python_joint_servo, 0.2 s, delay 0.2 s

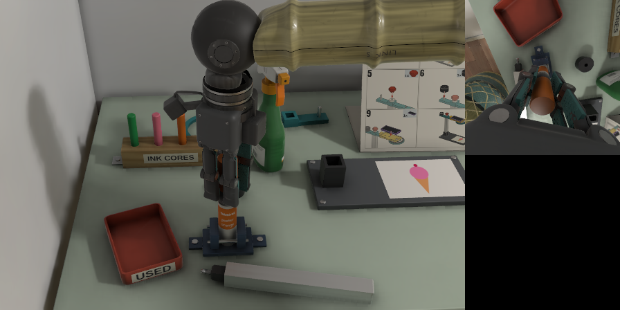R joints 103 15 77 77 104 84 -161, 842 74 125, 0 1 -100, 65 -76 0, 26. Torso joints 426. Camera 277 315 663, 72 -32 -62, -40 -92 0
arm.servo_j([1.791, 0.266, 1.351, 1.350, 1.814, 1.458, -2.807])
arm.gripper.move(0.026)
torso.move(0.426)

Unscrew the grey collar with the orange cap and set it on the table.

arm.servo_j([1.805, 0.263, 1.333, 1.352, 1.822, 1.447, -2.578])
arm.gripper.move(0.036)
